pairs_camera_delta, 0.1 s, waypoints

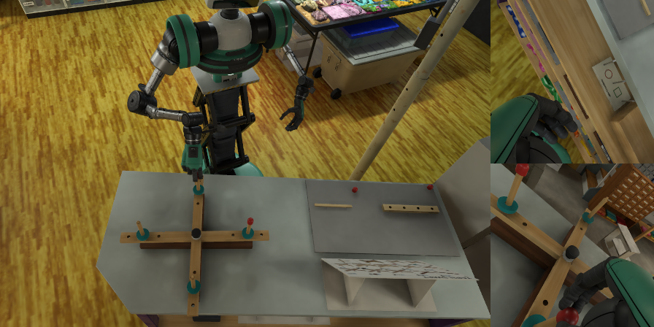R -182 42 1228, -8 60 80, 5 80 -60, 12, tips 16 32 124, 24 57 125, 6 62 125, -10 43 56, -22 42 51. L 199 -197 1569, -80 60 0, -55 -74 -39, 52, tips 15 -13 124, 21 -80 125, 4 -81 125, -12 -80 121, -27 -83 110. Base. Camera 2077, 8 -59 -80

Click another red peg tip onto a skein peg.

R: position x=+0 y=+0 z=-1 rotation rx=+0.2 ry=-0.1 rz=+0.0 grip=-12 thumb thumb_x=+3 thumb_y=+24 thumb_z=-9 index index_x=-3 index_y=-12 index_z=-5 middle middle_x=+0 middle_y=-11 middle_z=-4 ring ring_x=+0 ring_y=+0 ring_z=+0 little little_x=+1 little_y=-1 little_z=+1 | L: position x=+0 y=+0 z=+0 thumb thumb_x=+0 thumb_y=+1 thumb_z=+0 index index_x=+0 index_y=+0 index_z=+0 middle middle_x=+0 middle_y=-1 middle_z=+0 ring ring_x=+0 ring_y=+0 ring_z=+0 little little_x=+0 little_y=+1 little_z=+0 | base forward=+0 left=+0 turn_left=+0.0
